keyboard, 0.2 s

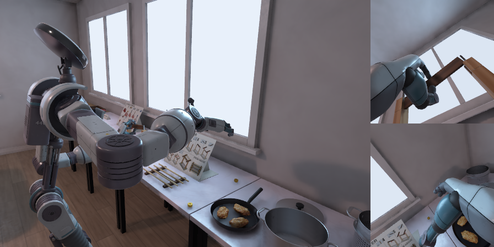R 156 339 1149, 9 56 82, 99 0 -11, 119, tips 22 -21 148, 30 137 149, 6 137 151. L -384 524 1821, 78 0 63, 1 100 -1, 13, tips 26 -39 132, 25 -88 137, 9 -56 79. Base. Camera 1577, 1 26 97, 100 -3 0

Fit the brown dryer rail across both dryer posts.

R> x1 L> d1 r3 x13
